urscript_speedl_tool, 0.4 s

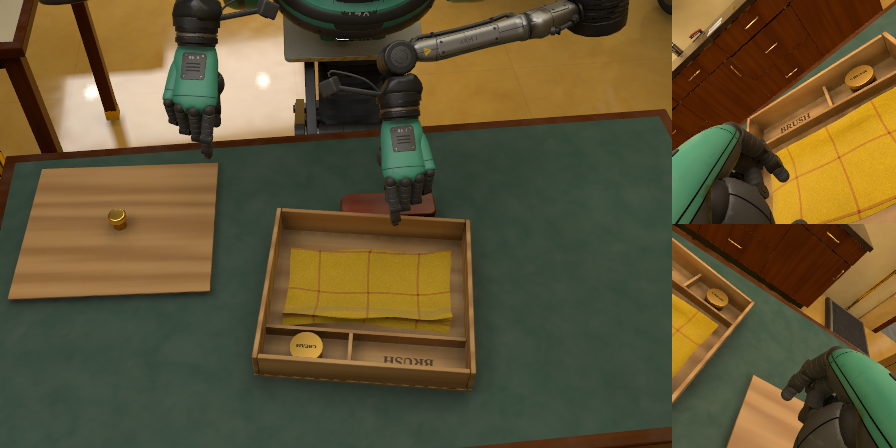R -187 805 827, 0 100 -1, -7 -1 -100, 34, tips 15 13 125, 15 80 125, 6 43 74, -10 40 66, -21 39 59. L 87 891 760, 1 99 -12, -11 12 99, 22, tips 15 -21 124, 15 -73 125, 6 -43 72, -10 -40 64, -21 -40 58. Base. Camera 1008, 0 78 63, 100 0 0

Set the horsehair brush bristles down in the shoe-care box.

speedl(in_tool([0.000, 0.000, 0.000, 0.00, 0.00, 0.00]), a=5) # right
rq_move(167) # right
set_thumb([0.000, 0.000, 0.000]) # right
set_index([0.000, 0.000, 0.000]) # right
set_middle([0.000, 0.000, 0.000]) # right
set_ring([0.000, 0.000, 0.000]) # right
set_little([0.000, 0.000, 0.000]) # right
speedl(in_tool([-0.015, 0.040, 0.015, 0.03, -0.01, 0.04]), a=5) # left
rq_move(143) # left
set_thumb([-0.001, 0.034, 0.000]) # left
set_index([0.000, -0.034, 0.000]) # left
set_middle([0.000, 0.000, 0.000]) # left
set_ring([0.000, 0.000, 0.003]) # left
set_little([0.000, 0.000, 0.000]) # left
set_base([0.000, 0.000, 0.000])
